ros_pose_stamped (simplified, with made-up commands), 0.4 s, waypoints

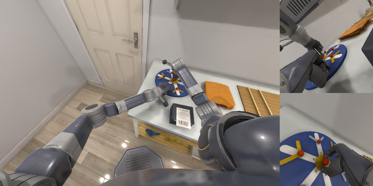R 589 -415 35, -1 0 -100, 60 -80 -1, 27, tips 15 25 125, 24 68 126, 6 68 125, -10 40 64, -22 39 58. L 489 -323 19, 25 -48 -84, -39 74 -54, 0, tips 21 -44 80, 17 -50 125, 6 -43 74, -10 -40 66, -22 -38 60. Base. Head -12 53. Camera 104 -16 585, 59 -13 -80, -21 -98 0
right_pose: {position: {x: 0.5893, y: -0.4153, z: 0.0347}, orientation: {x: -0.949, y: -0.315, z: 0.006, w: 0.002}}
right_gripper: {position: 0.0272}
right_thumb: {thumb_x: 0.0154, thumb_y: 0.0255, thumb_z: 0.1247}
right_index: {index_x: 0.0237, index_y: 0.0677, index_z: 0.1257}
right_middle: {middle_x: 0.0062, middle_y: 0.0677, middle_z: 0.1255}
right_ring: {ring_x: -0.0100, ring_y: 0.0404, ring_z: 0.0639}
right_little: {little_x: -0.0218, little_y: 0.0394, little_z: 0.0584}
left_pose: {position: {x: 0.4893, y: -0.3234, z: 0.0195}, orientation: {x: -0.231, y: 0.931, z: -0.274, w: 0.066}}
left_gripper: {position: 0.0000}
left_thumb: {thumb_x: 0.0214, thumb_y: -0.0443, thumb_z: 0.0802}
left_index: {index_x: 0.0168, index_y: -0.0499, index_z: 0.1251}
left_middle: {middle_x: 0.0060, middle_y: -0.0433, middle_z: 0.0741}
left_ring: {ring_x: -0.0100, ring_y: -0.0400, ring_z: 0.0661}
left_little: {little_x: -0.0221, little_y: -0.0384, little_z: 0.0597}
base: {forward: 0.0000, left: 0.0000, turn_left: 0.000}
head: {pan: -0.210, tilt: 0.926}

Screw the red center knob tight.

right_pose: {position: {x: 0.5903, y: -0.4158, z: 0.0344}, orientation: {x: -0.736, y: -0.677, z: 0.001, w: 0.002}}
right_gripper: {position: 0.0271}
right_thumb: {thumb_x: 0.0156, thumb_y: 0.0248, thumb_z: 0.1247}
right_index: {index_x: 0.0237, index_y: 0.0672, index_z: 0.1257}
right_middle: {middle_x: 0.0062, middle_y: 0.0671, middle_z: 0.1254}
right_ring: {ring_x: -0.0100, ring_y: 0.0404, ring_z: 0.0660}
right_little: {little_x: -0.0209, little_y: 0.0395, little_z: 0.0591}
left_pose: {position: {x: 0.4901, y: -0.3230, z: 0.0088}, orientation: {x: -0.234, y: 0.933, z: -0.266, w: 0.066}}
left_thumb: {thumb_x: 0.0214, thumb_y: -0.0444, thumb_z: 0.0803}
left_index: {index_x: 0.0157, index_y: -0.0539, index_z: 0.1255}
left_middle: {middle_x: 0.0059, middle_y: -0.0433, middle_z: 0.0741}
left_ring: {ring_x: -0.0101, ring_y: -0.0407, ring_z: 0.0663}
left_little: {little_x: -0.0224, little_y: -0.0384, little_z: 0.0603}
